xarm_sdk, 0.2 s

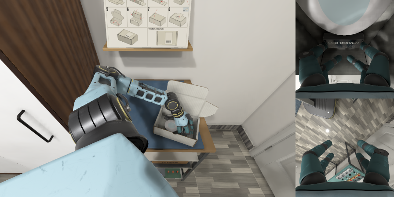R 369 -210 319, 7 2 -100, 96 28 7, 59, tips 18 -37 131, 19 38 131, -19 38 131, -19 -37 131. L 444 281 41, 36 -40 -84, 75 66 0, 69, tips 19 40 131, 19 -45 131, -19 -15 127, -19 13 127. Base. Head 63 46. Camera 90 72 650, 31 62 -72, 89 -46 0
right.set_servo_cartesian([369.4, -210.4, 318.8, 175.9, 0.2, 106.2])
right.set_gripper_position(448)
right.move_thumb(18.2, -37.5, 131.1)
right.move_index(18.6, 37.5, 131.0)
right.move_middle(-18.6, 37.6, 130.6)
right.move_ring(-18.6, -37.4, 131.0)
left.set_servo_cartesian([444.2, 281.1, 40.7, 179.7, 33.0, 131.5])
left.set_gripper_position(523)
left.move_thumb(18.6, 40.1, 130.7)
left.move_index(18.6, -44.8, 131.0)
left.move_middle(-18.6, -14.6, 127.2)
left.move_ring(-18.6, 13.4, 127.2)
base.move(0.0, 0.0, 0.0)
head.move(62.9, 46.0)

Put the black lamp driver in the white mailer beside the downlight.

right.set_servo_cartesian([369.6, -210.4, 318.7, 175.9, 0.2, 106.2])
right.move_thumb(18.2, -37.6, 131.1)
right.move_index(18.6, 37.7, 131.0)
right.move_middle(-18.6, 38.4, 130.4)
right.move_ring(-18.6, -37.8, 131.1)
left.set_servo_cartesian([443.4, 280.2, 40.0, 179.7, 33.0, 131.5])
left.set_gripper_position(410)
left.move_thumb(18.6, 30.1, 130.2)
left.move_index(18.1, -29.3, 130.0)
left.move_middle(-18.6, -14.5, 127.2)
